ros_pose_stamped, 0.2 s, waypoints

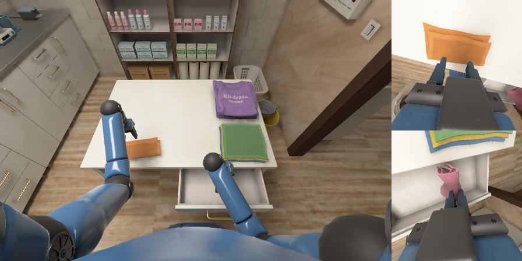R 386 -161 871, 9 -42 -90, -1 -91 42, 9. L 569 342 943, 6 0 -100, 13 -99 1, 49. Base. Head 0 55. Camera 102 0 1662, 57 0 -82, 0 -100 0
right_pose: {position: {x: 0.3857, y: -0.1608, z: 0.8712}, orientation: {x: 0.976, y: 0.004, z: 0.044, w: 0.215}}
right_gripper: {position: 0.0093}
left_pose: {position: {x: 0.5693, y: 0.3425, z: 0.9428}, orientation: {x: 0.997, y: 0.066, z: 0.029, w: 0.002}}
left_gripper: {position: 0.0493}
base: {forward: 0.0000, left: 0.0000, turn_left: 0.000}
head: {pan: -0.002, tilt: 0.960}

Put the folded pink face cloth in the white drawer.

right_pose: {position: {x: 0.3861, y: -0.2061, z: 0.8590}, orientation: {x: 0.956, y: 0.001, z: 0.033, w: 0.291}}
right_gripper: {position: 0.0050}
left_pose: {position: {x: 0.5695, y: 0.3426, z: 0.9427}, orientation: {x: 0.997, y: 0.065, z: 0.029, w: 0.002}}
